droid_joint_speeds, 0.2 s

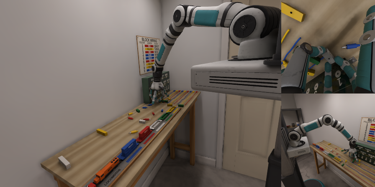R joints 12 63 74 3 38 -27, 702 -132 38, 8 1 -100, 97 21 8, 32, tips 0 -24 146, 109 -36 133, 15 19 147, -14 20 146, -109 -35 133. Torso joints 822. Base. Camera -109 619 370, 78 -57 -24, -60 -79 -9

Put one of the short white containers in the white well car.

[-0.19, -0.51, 0.81, -0.07, -0.27, 0.99, 0.81, 0.000, 0.000, 0.000, 0.000, 0.000, 0.000, 0.000, 0.000, 0.000, 0.000, 0.000, 0.000, 0.000, 0.000, 0.000, 0.000, 0.000, 0.000, 0.00]
